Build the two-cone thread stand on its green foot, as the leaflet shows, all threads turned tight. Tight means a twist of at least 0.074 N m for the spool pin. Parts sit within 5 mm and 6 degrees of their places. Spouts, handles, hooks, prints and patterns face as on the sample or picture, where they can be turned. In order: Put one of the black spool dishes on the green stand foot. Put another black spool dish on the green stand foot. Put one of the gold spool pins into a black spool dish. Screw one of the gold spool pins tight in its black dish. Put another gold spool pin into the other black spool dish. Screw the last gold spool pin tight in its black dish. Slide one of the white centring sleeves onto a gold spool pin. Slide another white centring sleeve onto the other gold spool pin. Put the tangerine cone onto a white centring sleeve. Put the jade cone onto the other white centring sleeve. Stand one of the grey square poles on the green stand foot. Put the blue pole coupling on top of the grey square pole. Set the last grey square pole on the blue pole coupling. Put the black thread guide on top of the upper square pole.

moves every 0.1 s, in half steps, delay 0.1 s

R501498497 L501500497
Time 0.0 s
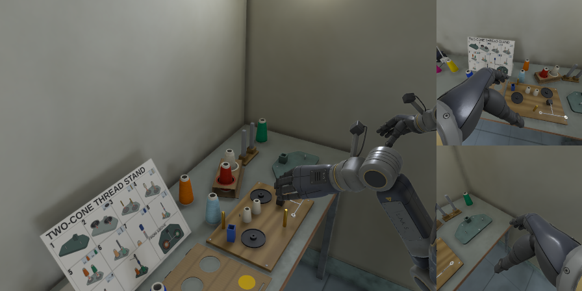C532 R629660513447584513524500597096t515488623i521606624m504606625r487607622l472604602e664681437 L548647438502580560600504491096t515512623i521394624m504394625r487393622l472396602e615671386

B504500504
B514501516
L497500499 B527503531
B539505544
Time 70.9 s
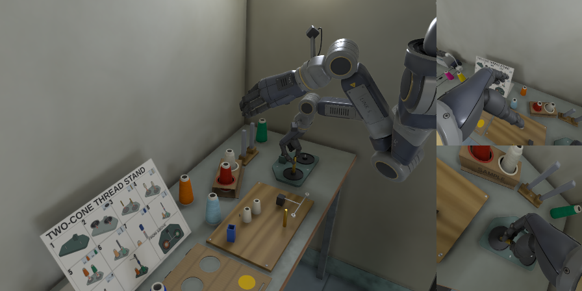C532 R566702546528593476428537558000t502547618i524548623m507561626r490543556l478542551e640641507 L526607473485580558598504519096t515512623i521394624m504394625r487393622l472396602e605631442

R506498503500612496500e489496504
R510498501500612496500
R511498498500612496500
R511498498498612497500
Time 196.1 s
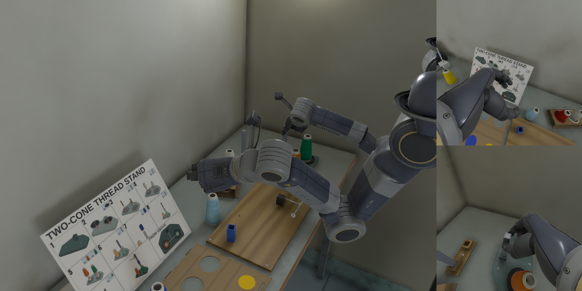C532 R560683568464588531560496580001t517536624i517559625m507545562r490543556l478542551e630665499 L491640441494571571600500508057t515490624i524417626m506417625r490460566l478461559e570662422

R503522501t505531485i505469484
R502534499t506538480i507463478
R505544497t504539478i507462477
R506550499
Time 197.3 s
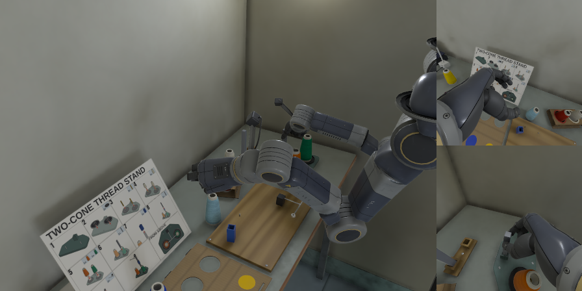C532 R560688568463587533560496580000t517538623i517561625m507545562r490543556l478542551e631665499 L492640441494570571600500508057t515490624i524417626m506417625r490460566l478461559e570662422

hold
hold
R504546500
R504556500
R506552499
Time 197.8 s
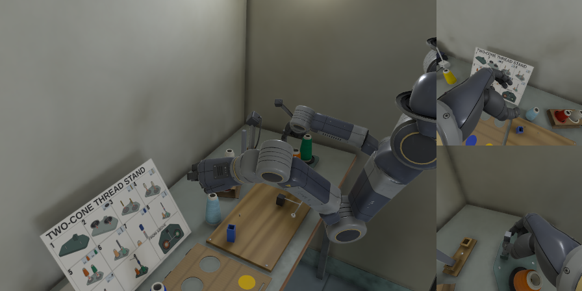C532 R560689568463587533560496580000t517538623i517561625m507545562r490543556l478542551e632665499 L492640441494570571600501508057t515490624i524417626m506417625r490460566l478461559e570662422

hold
hold
R505532501t504534481i507461478
R505524501t503531484i506464481
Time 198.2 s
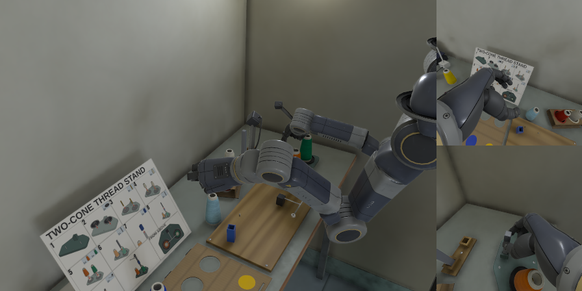C532 R560690568463587533560495580000t517539623i517562625m507545562r490543556l478542551e632665498 L492640441494570571600501508057t515490624i524417626m506417625r490460566l478461559e570662422

R505516501t503529486i506466483
R504510500t502528487i505468485
R504510500t502527487i505469485
Ri505470486
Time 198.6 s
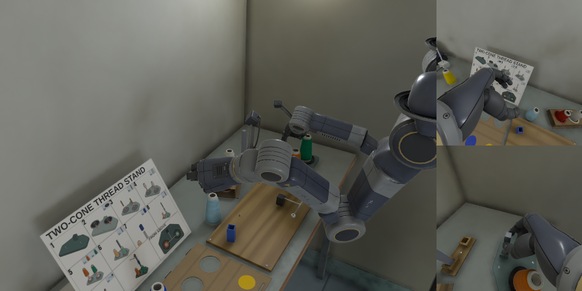C532 R560690568464588531560496580000t516538623i516561625m507545562r490543556l478542551e632665499 L491640441494571570600500508057t515490624i524417626m506417625r490460566l478461559e570662422

Rt503526488i505471487
hold
R504510500t502520492i503478491
R504506500t501507498i501492498
R504500500t500499500i501501500
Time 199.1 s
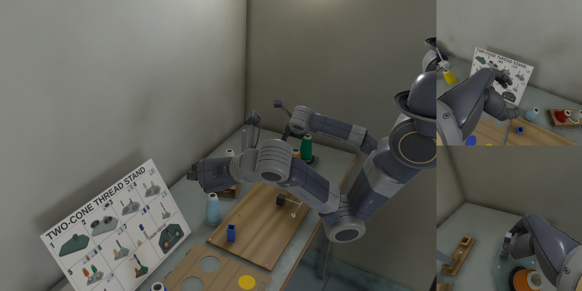C532 R560690568464588531560496580001t515537623i515561625m507545562r490543556l478542551e632665499 L491640441494571571600500508057t515490624i524417626m506417625r490460566l478461559e570662422

R503500498t500498500i501502500
Rt500498500i500503500
Rt500497500i500504500
R504498500t500488500i499510500m500499505r500498504l500498503
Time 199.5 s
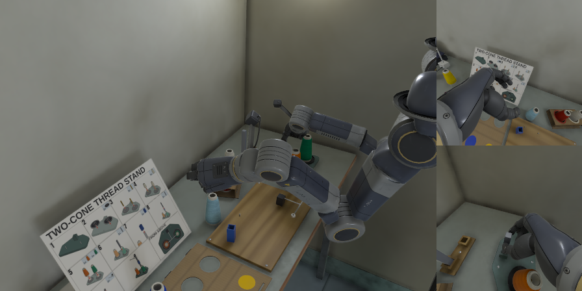C532 R560690568465588530560497580005t515534624i516564625m507545562r490543556l478542551e631665499 L491640441494571570600500508057t515490624i524417626m506417625r490460566l478461559e570662422

R503484501i499507500m500499506l500499503
R502468499t500491501m500500506r500498507l501498506
R502452499m500500506r500500504l501499503
R502444499m500500506r500500504l501498503
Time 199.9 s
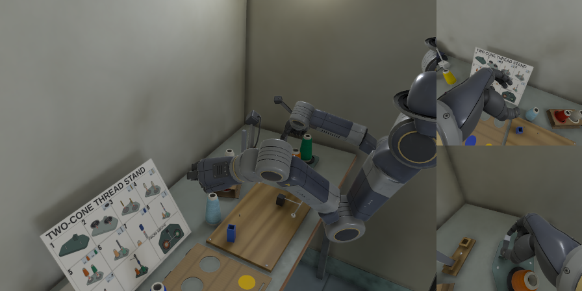C532 R560685568465588530560497580020t515522624i515572625m507544569r490541562l478540556e631665499 L491640441494571570600500508057t515490624i524417626m506417625r490460566l478461559e570662422

R502450499l501499503
R502466499r500500502
R502482499r500500502
Rr500499501l500500501
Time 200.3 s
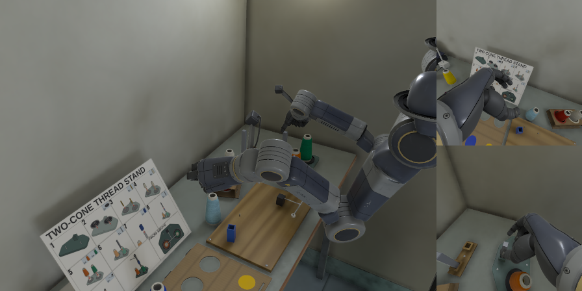C532 R560676568465588530560497580021t515522625i515572625m507544574r490541565l479539559e628664500 L491640441494571570600500508057t515490624i524417626m506417625r490460566l478461559e570662422

Rr500499501
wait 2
Rt500497500i500505501m499500504
Rt500486502i501514502m499504522
Rt500475501i503522501m498526543
Rt500472498i506527498m499549543
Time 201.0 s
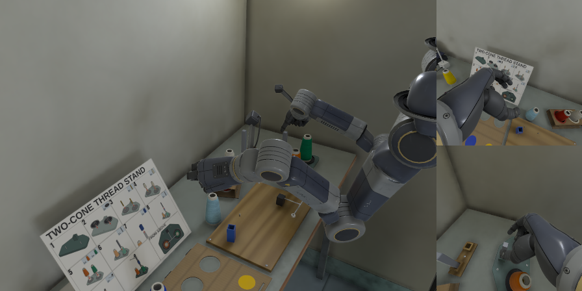C532 R560676568465588530560497580029t515517625i515579627m506543582r490540566l479539559e627664500 L491640441494571570600500508057t515490624i524417626m506417625r490460566l478461559e570662422

Rt500481497i506519497m499556526
Rt500490497i505510497m502534506
Rt500496499i503503499m502517500
hold
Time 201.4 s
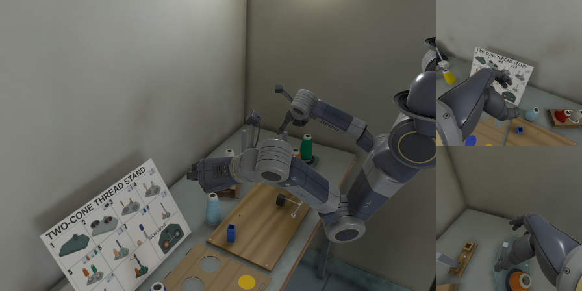C532 R560676568465588530560497580096t515489623i522605624m505600626r490540566l479539559e627664500 L491640441494571570600500508057t515490624i524417626m506417625r490460566l478461559e570662422

R502498499t500508501i501494501m501496500
R495488487499492498500t500512502i500483502m500489500
R485476470499482498500t500514501i500485501m500488500
R477476451499474498500t500512500i500488500m500488500
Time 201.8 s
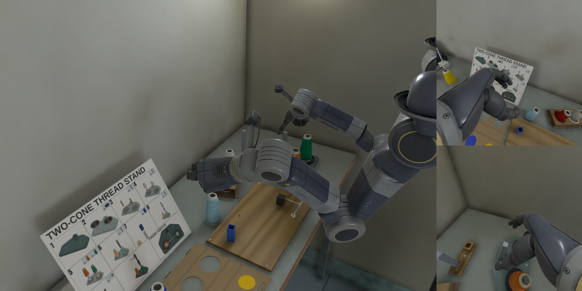C532 R559674566464589528556497582083t515497625i524594626m506597625r490540566l479539559e627664500 L491640441494571570600500508057t515490624i524417626m506417625r490460566l478461559e570662422

R471486438498466497500t500510500i500490500m500488500
R466492432497462495500t500510500i500496500m500488500
R466496432498462497500t500505500i500495500m500495500
R464502433498462497500t500503500i500496500m500496500
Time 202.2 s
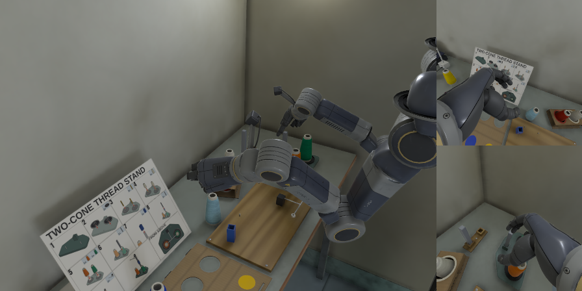C532 R553672554461590519537496593059t515509625i524583626m506584625r490540566l479539559e629665499 L491640441494571571600500508057t515490624i524417626m506417625r490460566l478461559e570662422

R464504433498462497500t500499500i500500499m500499500
R466504432498462497500t500506499i500498499m500495499r500500499l500501499
R466506432498462497500t500501500i500499500m500499500r499500500l500501500
R465508430497462495500t500507499i500495500m500496499r500500499
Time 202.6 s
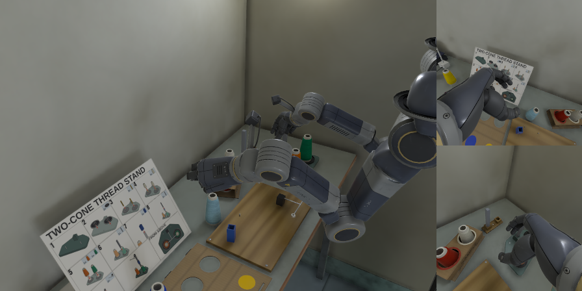C532 R544672539460591506509497600053t515513625i524581625m506580625r490540566l479539559e631665497 L491640441494571570600500508057t515490624i524417626m506417625r490460566l478461559e570662422

R464508433500462496500t500499500i500500501m500501500r500500501l500500501
R464508433500462496500
R466510432500462496500
R466512432500462496500
